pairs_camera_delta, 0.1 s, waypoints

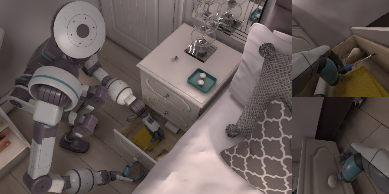R -49 449 1979, 65 -64 41, 60 77 23, 34, tips 26 36 151, 34 91 154, 9 91 154. L 65 263 2036, 23 68 69, -75 -33 57, 25, tips 21 -34 153, 33 -78 154, 9 -80 154. Base. Camera 2018, -3 -57 -82

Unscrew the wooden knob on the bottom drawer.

R: position x=+8 y=-1 z=-12 rotation rx=+0.1 ry=-0.4 rz=-0.1 grip=+6 thumb thumb_x=+2 thumb_y=-7 thumb_z=+1 index index_x=+0 index_y=+0 index_z=+0 middle middle_x=+0 middle_y=+0 middle_z=+0 | L: position x=-1 y=+1 z=-1 rotation rx=+0.6 ry=-0.2 rz=+0.5 grip=-15 thumb thumb_x=+3 thumb_y=-39 thumb_z=-15 index index_x=-2 index_y=+18 index_z=-7 middle middle_x=-1 middle_y=+18 middle_z=-8 | base forward=+0 left=+0 turn_left=+0.0
